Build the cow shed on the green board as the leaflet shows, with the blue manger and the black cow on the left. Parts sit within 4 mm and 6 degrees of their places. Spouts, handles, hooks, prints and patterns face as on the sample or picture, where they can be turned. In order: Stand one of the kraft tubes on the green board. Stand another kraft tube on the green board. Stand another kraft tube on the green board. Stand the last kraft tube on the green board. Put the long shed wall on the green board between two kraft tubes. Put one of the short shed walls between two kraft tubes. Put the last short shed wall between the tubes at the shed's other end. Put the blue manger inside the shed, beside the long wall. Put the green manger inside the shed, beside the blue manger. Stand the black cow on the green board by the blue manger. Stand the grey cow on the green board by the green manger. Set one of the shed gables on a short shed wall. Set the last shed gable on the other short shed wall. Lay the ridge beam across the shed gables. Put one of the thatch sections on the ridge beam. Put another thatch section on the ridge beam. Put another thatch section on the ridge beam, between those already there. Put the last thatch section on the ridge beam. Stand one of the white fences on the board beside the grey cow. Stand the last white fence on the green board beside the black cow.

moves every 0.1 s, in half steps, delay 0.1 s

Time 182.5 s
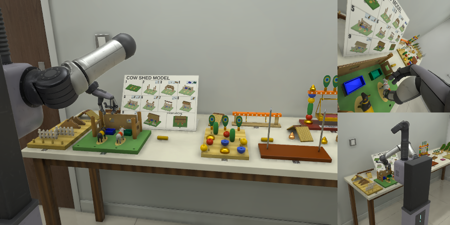C519 R428594543503600498598497518021t513523604i520557605m505557605r492534555e457520499

R424500558500454503500t500498501m500501501e453502531
R424500558502454501500e455504528
R426500559502454501500e456508527
R426498559502452501500e458508525
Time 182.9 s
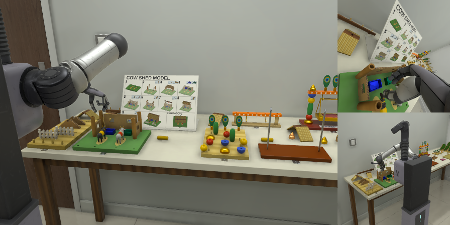C519 R415594553503600499590498544023t513521605i520557605m505558605r492534555e449520504

R426498559500452503500e460508522
R426498559500452503500e457510522
R426500556502454501500e458512521
R427498557502454501500e460514519
